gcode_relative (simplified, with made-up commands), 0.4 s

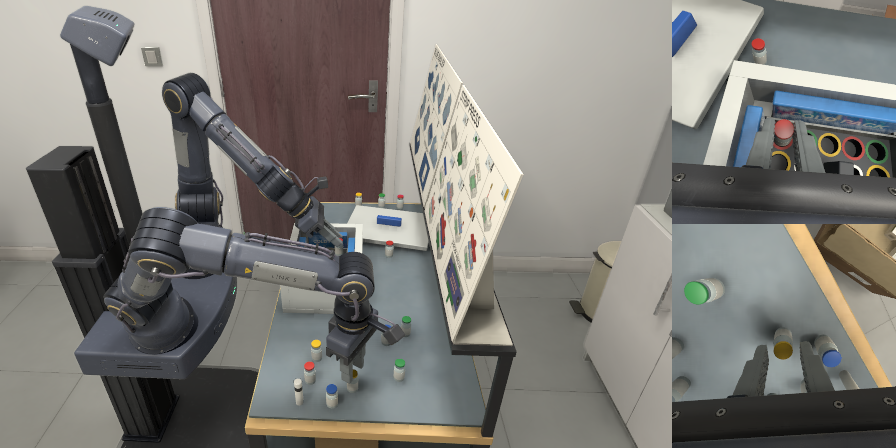R 537 -341 68, 0 0 -100, -49 -87 0, 32. L 480 65 100, 67 5 -74, 8 -100 0, 19. Base. Camera 559 -954 774, -7 85 -52, 100 7 -2

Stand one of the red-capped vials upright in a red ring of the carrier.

T1 G91 G1 X-0.4 Y-0.4 Z-7.9 A-0.2 B-0.1 C0.0 S35.8
T2 G91 G1 X0.0 Y-0.1 Z-14.6 A0.0 B0.0 C0.0 S0.0
